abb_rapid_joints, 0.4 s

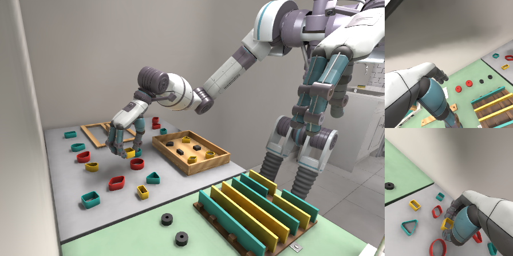R joints 38 28 -23 101 25 -77 17, 737 -215 91, 1 -2 -100, 99 16 1, 28, tips 21 33 153, 34 82 154, 9 82 154. L joints 58 61 -35 128 52 -90 50, 598 280 333, 0 0 -100, -100 0 0, 119, tips 22 14 152, 30 -130 154, 6 -130 154. Torso joints 547. Base. Camera 991 404 416, -61 -72 -34, -78 63 7
T_ROB_R: MoveAbsJ [38.2,28.2,-23.2,100.6,25.4,-77.0,17.1], vmax, fine, tool0;
T_ROB_R: g_MoveTo 28.1;
T_ROB_R: Set_thumb [21.0,33.1,152.8];
T_ROB_R: Set_index [33.6,81.7,154.3];
T_ROB_R: Set_middle [9.3,81.7,154.0];
T_ROB_L: MoveAbsJ [57.7,60.8,-35.4,128.1,52.4,-90.1,49.6], vmax, fine, tool0;
T_ROB_L: g_MoveTo 119.0;
T_ROB_L: Set_thumb [21.5,13.6,151.9];
T_ROB_L: Set_index [29.9,-129.6,153.6];
T_ROB_L: Set_middle [5.8,-130.1,154.5];
Set_torso [546.9];
Set_base [0.0,0.0,0.0];

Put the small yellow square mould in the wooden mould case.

T_ROB_R: MoveAbsJ [32.6,35.5,-22.3,108.2,40.5,-73.9,3.3], vmax, fine, tool0;
T_ROB_R: g_MoveTo 13.7;
T_ROB_R: Set_thumb [21.4,40.6,151.6];
T_ROB_R: Set_index [33.1,77.3,153.3];
T_ROB_R: Set_middle [9.1,78.9,153.3];
T_ROB_L: MoveAbsJ [57.8,60.7,-35.5,128.1,52.4,-90.2,49.6], vmax, fine, tool0;
Set_base [-0.1,0.0,0.0];
